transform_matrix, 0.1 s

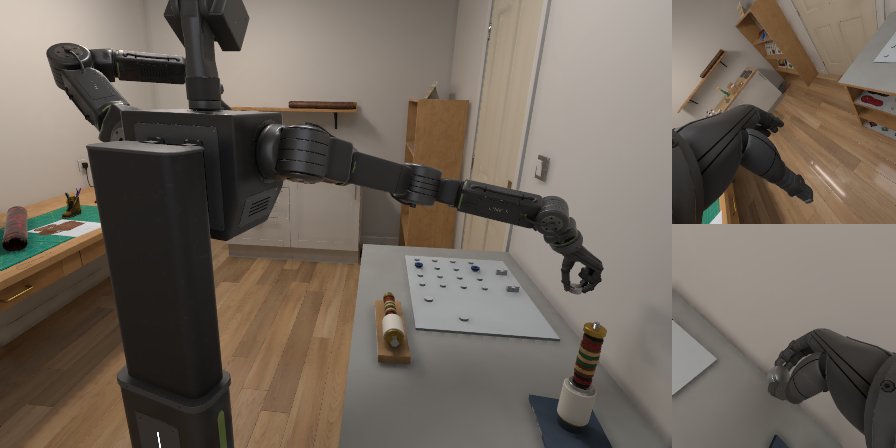R 382 -764 212, 0 0 -100, 36 -93 0, 21, tips 13 22 105, 20 54 105, 5 56 105, -9 36 47, -18 35 43. L 445 264 513, 0 0 -100, -100 0 0, 81, tips 13 10 103, 18 -89 104, 3 -89 105, -11 -90 102, -24 -88 86. Base. Camera -583 -546 626, 88 36 -31, 38 -92 2
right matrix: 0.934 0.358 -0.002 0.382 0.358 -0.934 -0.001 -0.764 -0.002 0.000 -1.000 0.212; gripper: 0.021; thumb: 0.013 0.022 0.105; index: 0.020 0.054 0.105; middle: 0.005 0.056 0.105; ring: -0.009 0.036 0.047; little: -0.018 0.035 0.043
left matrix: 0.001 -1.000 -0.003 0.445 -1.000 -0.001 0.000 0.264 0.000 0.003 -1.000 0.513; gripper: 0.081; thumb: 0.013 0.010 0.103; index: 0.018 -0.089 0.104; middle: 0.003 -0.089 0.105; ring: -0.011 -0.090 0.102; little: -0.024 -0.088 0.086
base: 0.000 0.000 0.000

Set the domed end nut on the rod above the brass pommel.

right matrix: 0.935 0.353 -0.001 0.375 0.353 -0.935 -0.001 -0.763 -0.001 0.000 -1.000 0.217; gripper: 0.006; thumb: 0.013 0.031 0.103; index: 0.019 0.049 0.104; middle: 0.005 0.053 0.104; ring: -0.009 0.035 0.047
left matrix: 0.001 -1.000 -0.002 0.443 -1.000 -0.001 0.000 0.264 0.000 0.002 -1.000 0.513
